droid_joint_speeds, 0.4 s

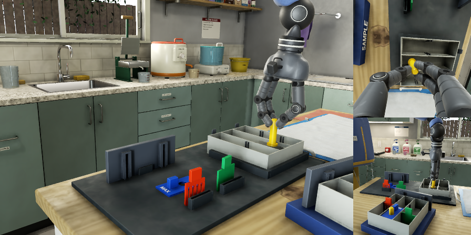R joints 110 14 -120 70 -70 31 36, 941 -58 136, -3 8 -100, -34 94 8, 3, tips 0 -11 176, 15 13 177, -15 15 178. Torso joints 704. Camera 415 -683 333, 35 90 -25, 93 -36 2

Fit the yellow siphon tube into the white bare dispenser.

[-0.01, -0.01, -0.01, -0.01, 0.01, 0.00, 0.00, 1.00, 0.000, 0.000, 0.000, 0.000, 0.000, 0.000, 0.000, 0.000, 0.000, 0.001]
